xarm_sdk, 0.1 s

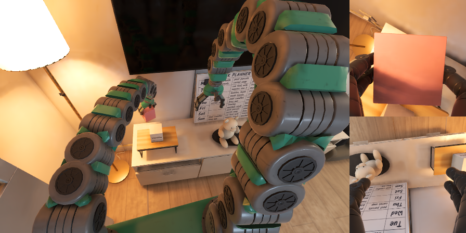R 540 -326 500, 2 0 -100, 14 99 1, 116, tips 0 -68 146, 12 66 147, -12 66 147. L 842 -2 252, 32 12 -94, 35 -94 0, 78, tips 0 49 145, 12 -46 146, -12 -46 146. Camera 27 -18 1050, 65 -16 -74, -23 -97 0
right.set_servo_cartesian([540.2, -326.2, 500.0, 179.6, 1.2, 171.7])
right.set_gripper_position(785)
right.move_thumb(0.0, -67.5, 146.0)
right.move_index(11.5, 66.0, 147.2)
right.move_middle(-11.5, 66.0, 147.2)
left.set_servo_cartesian([841.8, -1.9, 252.1, 180.0, -20.2, 20.4])
left.set_gripper_position(522)
left.move_thumb(0.0, 48.8, 145.3)
left.move_index(11.5, -45.8, 146.4)
left.move_middle(-11.5, -45.8, 146.4)

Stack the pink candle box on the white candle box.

right.set_servo_cartesian([545.9, -318.4, 471.2, 178.0, 4.4, 169.1])
right.set_gripper_position(676)
right.move_thumb(0.0, -59.3, 145.5)
right.move_index(11.5, 55.3, 146.6)
right.move_middle(-11.5, 55.3, 146.6)
left.set_servo_cartesian([815.8, -7.0, 283.1, 180.0, -20.2, 15.9])
left.set_gripper_position(421)
left.move_thumb(0.0, 18.5, 140.6)
left.move_index(11.5, -20.6, 142.6)
left.move_middle(-11.5, -20.6, 142.6)
